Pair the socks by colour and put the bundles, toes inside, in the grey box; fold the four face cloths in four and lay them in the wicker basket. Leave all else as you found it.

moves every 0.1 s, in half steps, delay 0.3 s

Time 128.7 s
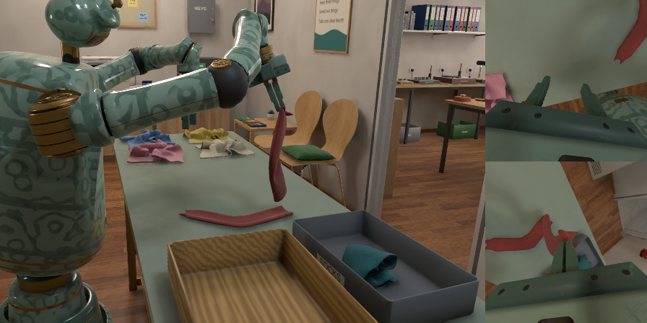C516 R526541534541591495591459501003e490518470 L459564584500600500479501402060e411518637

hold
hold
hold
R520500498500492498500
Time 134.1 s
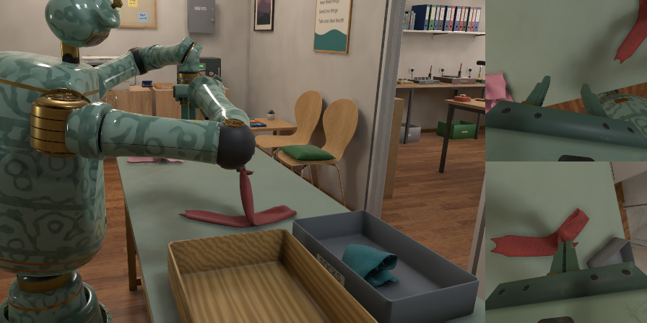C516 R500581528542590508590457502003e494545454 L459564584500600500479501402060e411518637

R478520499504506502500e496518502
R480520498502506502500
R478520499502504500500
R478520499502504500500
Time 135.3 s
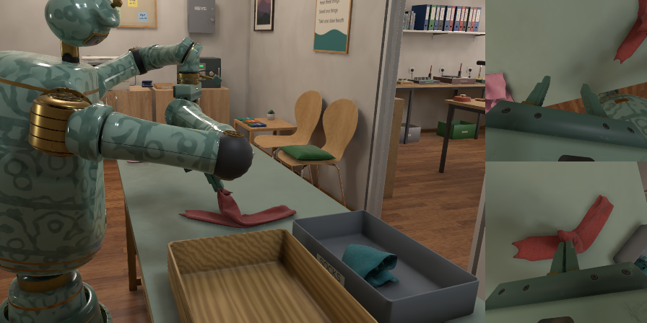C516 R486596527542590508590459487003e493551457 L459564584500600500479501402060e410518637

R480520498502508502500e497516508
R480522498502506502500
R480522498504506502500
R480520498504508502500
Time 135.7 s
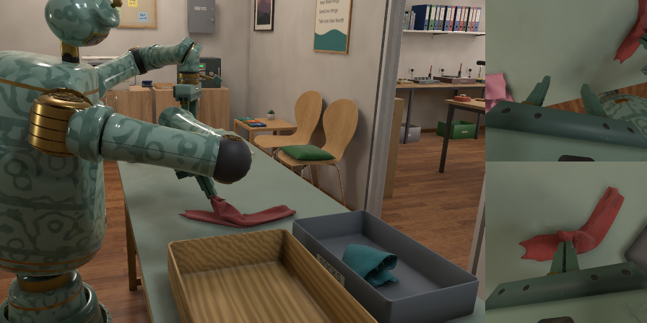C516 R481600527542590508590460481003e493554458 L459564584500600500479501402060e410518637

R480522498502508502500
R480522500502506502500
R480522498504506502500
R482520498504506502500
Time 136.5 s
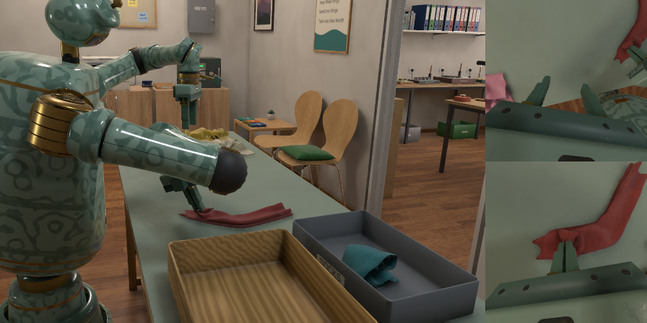C516 R473610527541591509588463471003e491560461 L459564584500600501479501402060e411518637

hold
R498498498500500500508
R498496498500500500519
R496492500
R496488500500500500509
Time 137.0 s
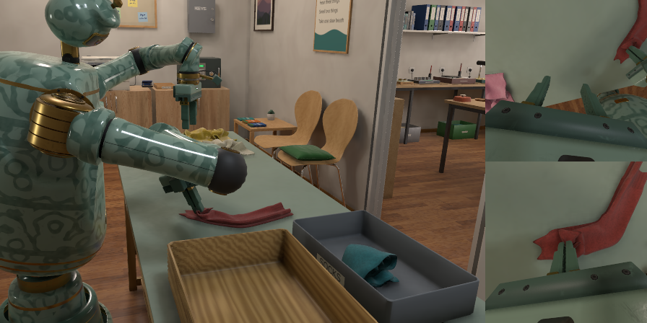C516 R473610527541591508588463471004e491560461 L459564584500600500479501402060e411518637

R494486501499502508500
R490484503496502517507e502494498
R488478503495502525500
R486474504493504529508
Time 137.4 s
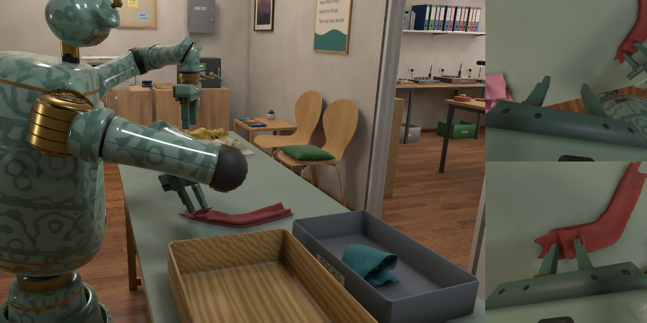C516 R473608527540591508588464471031e491558462 L459564584500600500479501402060e411518637

R484476504493504529500
R481476506496502531510
R481476506496502531500
R481478506497502529500
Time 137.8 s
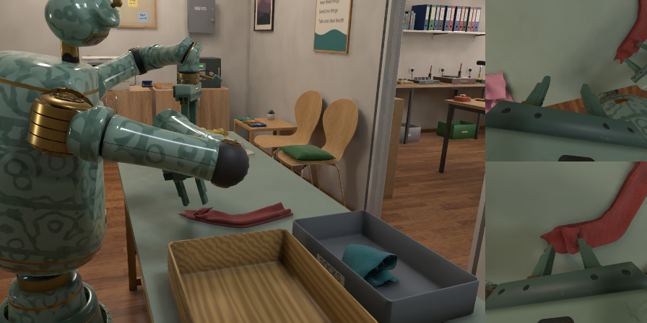C516 R470603527522597503593480469046e492555462 L459564584500600501479501402060e410518637

R486486504498500518500
hold
hold
hold
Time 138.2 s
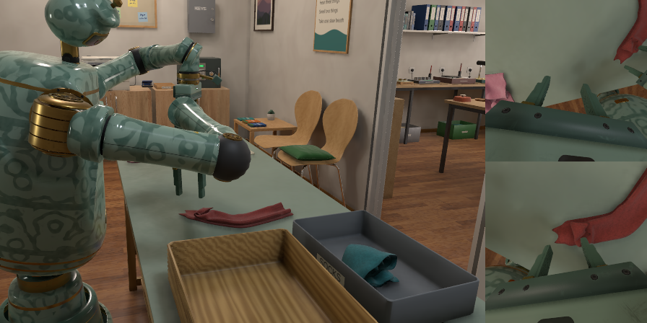C516 R466599529501600500595499468056e492553462 L459564584500600501479501402060e410518637

hold
R504516500500500496503e496520498
R510532497499500494507
R512536497497500494500
R510532499497500494503
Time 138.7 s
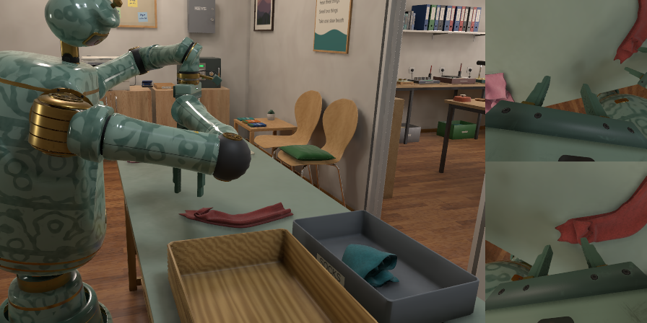C516 R466599529500600500595500468056e492555462 L459564584500600500479501402060e410518637

R506526499499500494500
R504522498499500494500
R502520498
R500516500
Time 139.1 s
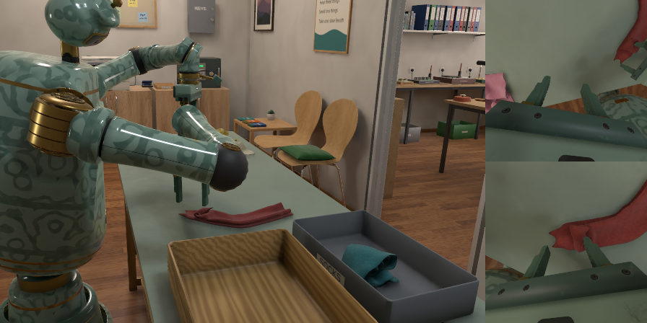C516 R469607529505600498595495469066e491560461 L459564584500600500479501402060e410518637

R498514500
R498512500
R500510500
R500506500
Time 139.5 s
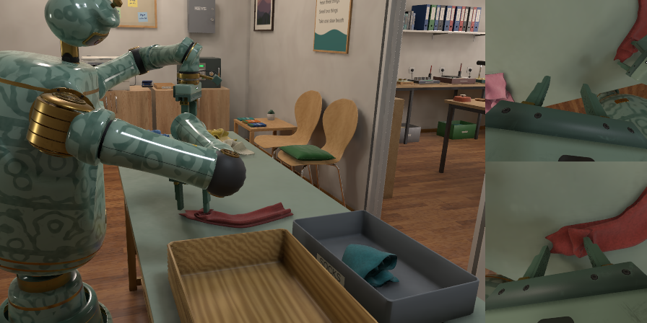C516 R469611528506600498595493469066e490562461 L459564584500600500479501402060e410518637

hold
hold
hold
R502502498500500500492
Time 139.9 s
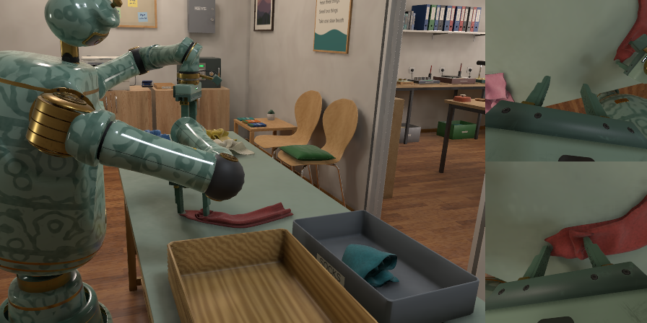C516 R469613528507600498595493469066e490563461 L459564584500600501479501402060e410518637

R506502497500500502484
R508500497
R508500497500500502492
R510502497e497512490
R507502495502500502492e497512490
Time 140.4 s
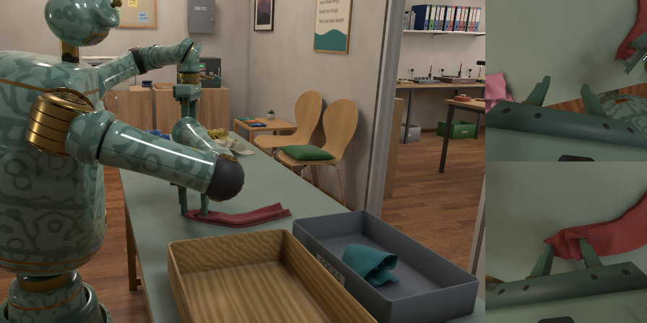C516 R470613528506600498595494469049e490563460 L459564584500600501479501402060e410518637

R507500495e501506490
R508500497500500502491
R510502497
R508502497500502502492
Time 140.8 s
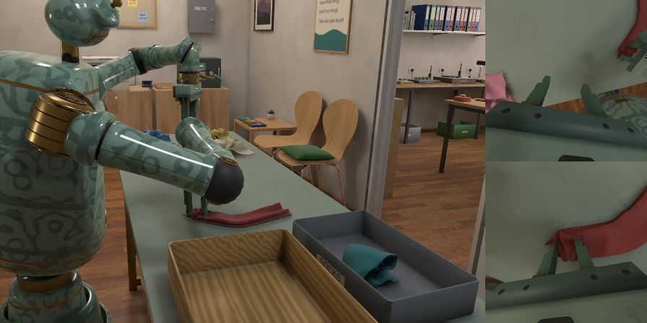C516 R472613527505600499595495469033e490565458 L459564584500600500479500402060e410518637

R508500497
R507502495500500502493
R509502495502500502500
R510500497502500502491
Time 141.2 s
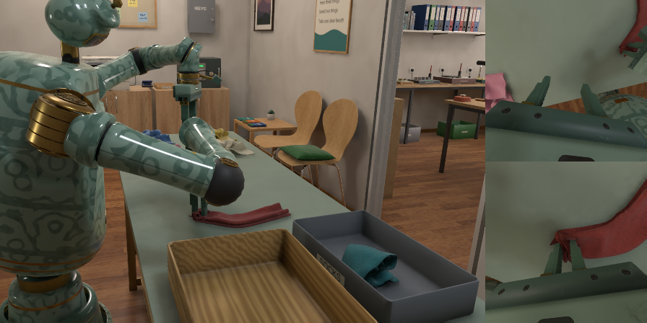C516 R474613527504600499595496468016e490565457 L459564584500600500479501402060e410518637

R510502497500500502500
R508502497
hold
hold
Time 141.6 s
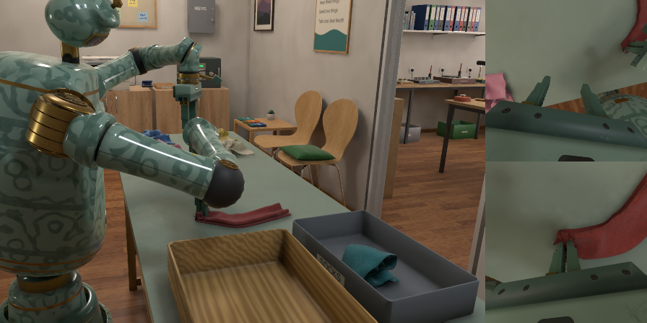C516 R476613526502600500595498468005e490565456 L459564584500600500479501402060e410518637

hold
hold
hold
R504488498503500508500
R507474495506500515500
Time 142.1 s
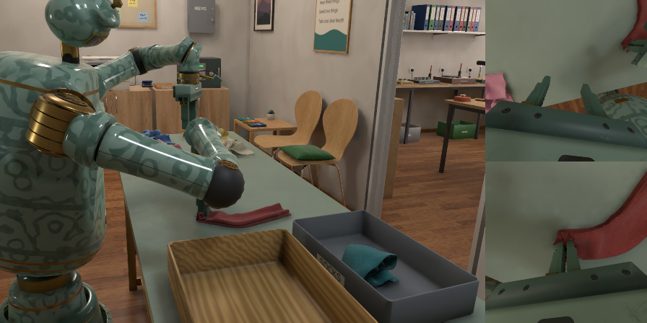C516 R476613526502600499595498468005e490565455 L459564584500600500479501402060e411518637

R511470495506500517500
R512472497506498517500
R516476496506498517500
R517478494506500517500
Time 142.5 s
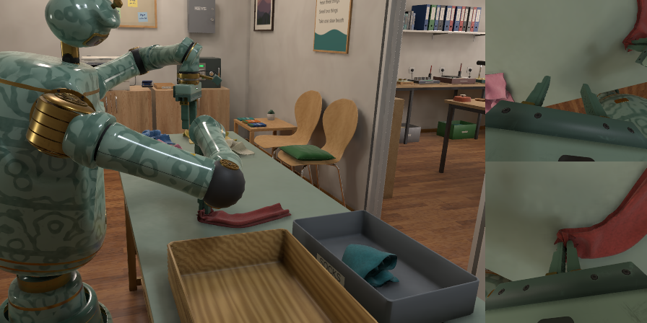C516 R477609525494600502595506468005e490564452 L459564584500600500479501402060e411518637

R521482491506500519500
R525484491507500521500
R527488491509500521500
R527492491509500521500
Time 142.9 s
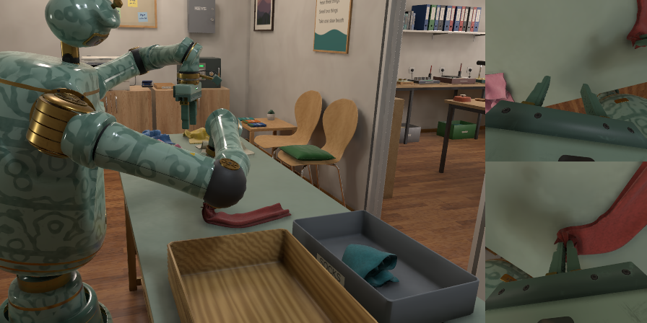C516 R481604524481598506593520469005e490563448 L459564584500600500479501402060e410518637

R527498491506500519500
R527502491506500519500e494514497
R527506491506500519500
R527510491506500519500
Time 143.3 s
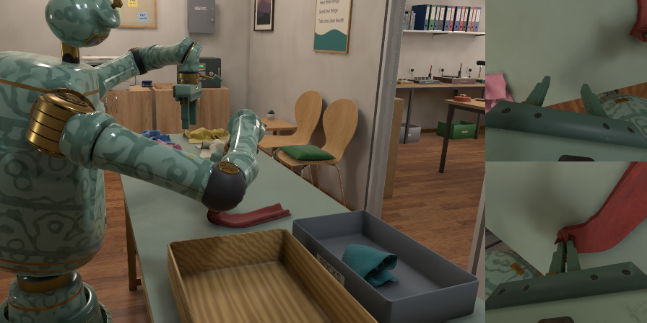C516 R487602522465593512588537471005e490563446 L459564584500600501479501402060e410518637

R525512493506500517500
R521514493506500515500
R517518494506500513500
R515522494503500512500
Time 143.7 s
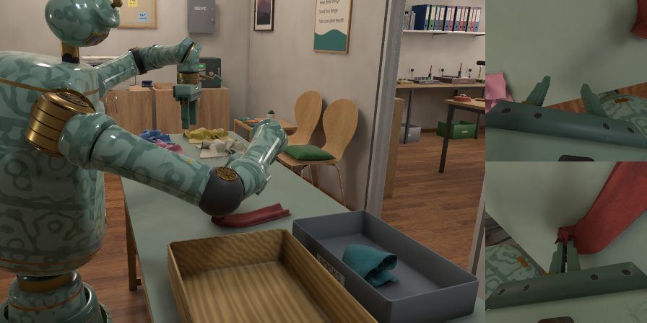C516 R493604520452586516582551473005e489566446 L459564584500600501479501402060e410518637

R510514497503500508500
hold
hold
hold
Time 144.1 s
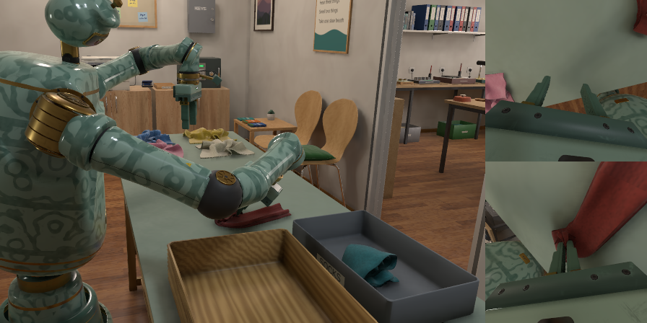C516 R497608519443580519576560475005e488568448 L459564584500600501479501402060e410518637

R500498498500500500510
R502496498500500500517
R502494500
R502494500500500500509
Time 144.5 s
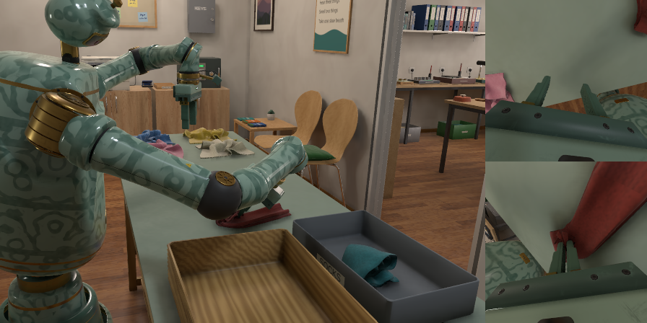C516 R497608519443580519576560475005e488568448 L459564584500600501479501402060e410518637

R502490498497500494500
R504482498497500488506
R504468498494500481500
R504458498491500475504
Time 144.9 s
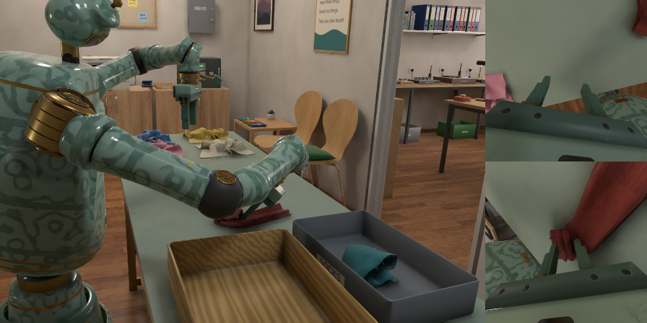C516 R498607519443580519576560475031e489567447 L459564584500600500479501402060e410518637

R502462498491500473500
R498474498490500471500
R492482501490500471500
R486486504490500471503
